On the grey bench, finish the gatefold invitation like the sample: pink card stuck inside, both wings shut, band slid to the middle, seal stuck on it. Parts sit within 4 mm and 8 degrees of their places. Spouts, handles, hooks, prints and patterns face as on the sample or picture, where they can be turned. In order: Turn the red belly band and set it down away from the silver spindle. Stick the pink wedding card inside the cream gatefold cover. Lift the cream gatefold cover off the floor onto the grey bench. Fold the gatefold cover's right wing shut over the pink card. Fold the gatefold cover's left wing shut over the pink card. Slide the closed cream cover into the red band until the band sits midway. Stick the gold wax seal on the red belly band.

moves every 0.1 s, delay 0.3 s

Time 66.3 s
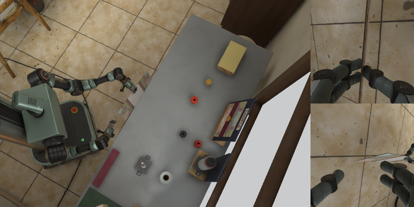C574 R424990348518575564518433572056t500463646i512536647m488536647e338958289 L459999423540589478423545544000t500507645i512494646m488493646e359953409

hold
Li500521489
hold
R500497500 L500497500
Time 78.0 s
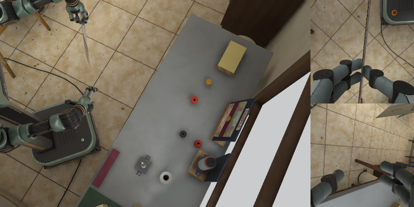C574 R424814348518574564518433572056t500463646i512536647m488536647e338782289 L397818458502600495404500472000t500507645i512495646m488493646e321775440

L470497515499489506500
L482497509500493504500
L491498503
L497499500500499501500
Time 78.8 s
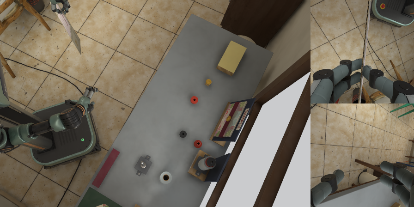C574 R424814348518575564518433572056t500463646i512536647m488536647e338782289 L372817471486599493419484444000t500507645i512495646m488493646e303757457

L499498498
hold
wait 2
B500500498
B501500492
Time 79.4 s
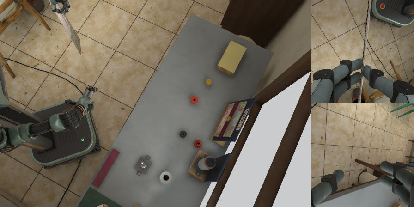C574 R424814348518575564518433572056t500463646i512536647m488536647e338782289 L372817471486599493419484444000t500507645i512495646m488493646e303757457

B503500483
B504500474
B505500465
B506500458
B507499451
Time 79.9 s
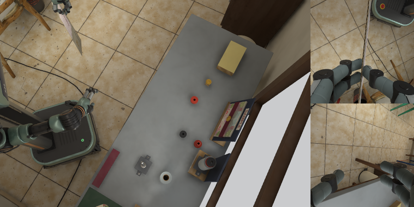C574 R425814346520575564520433572056t500463646i512536647m488536647e337782289 L375817470486599493417484446000t500507645i512495646m488493646e306757458

B508499444
B508499438
B509499432
B510499428
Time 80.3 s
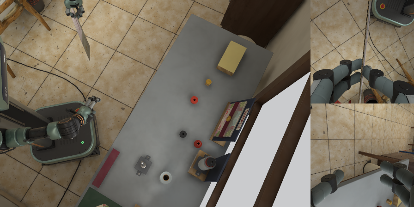C574 R427814336527575561527433569056t500463646i512536647m488536647e333782289 L392817465485599495412484455000t500507645i512495646m488493646e324757460

B511499424
B511499421
B511499419
B511499420
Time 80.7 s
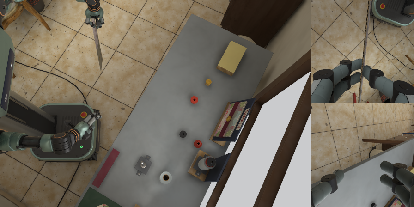C574 R429814317538575555540433563056t500463646i512536647m488536647e327783289 L419817450484599498405484473000t500507645i512495646m488493646e353757459

R498499499 B511499420
L498498499500500499500 B511499419
B511499423
B510499426
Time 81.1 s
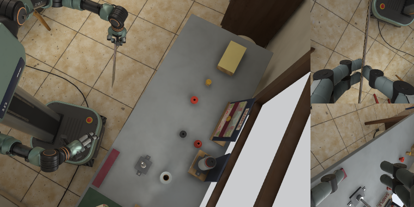C574 R426814291551575543556433549056t500463646i512536647m488536647e321783291 L452817422484599502401484500000t500507645i512495646m488493646e387757450

B510499430
B509499434
B508500441
B507500447
